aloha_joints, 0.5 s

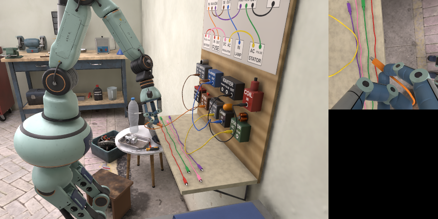R joints 5 9 133 -56 23 -104, 388 -121 127, 24 -36 -90, -81 43 -39, 14, tips 0 28 100, 9 4 145, -5 4 145. Torso joints 280. Base. Camera 329 -1035 547, 9 92 -37, 100 -9 1
[0.087, 0.165, 2.315, -0.980, 0.409, -1.810, 0.10, 0.000, 0.028, 0.100, 0.009, 0.004, 0.145, -0.005, 0.004, 0.145, 0.280, 0.000, 0.000, 0.000]

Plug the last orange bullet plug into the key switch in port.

[-0.172, 0.051, 2.271, -0.824, 0.496, -2.045, 0.00, 0.000, 0.028, 0.100, -0.001, 0.003, 0.140, 0.006, 0.002, 0.138, 0.280, 0.000, 0.000, 0.000]
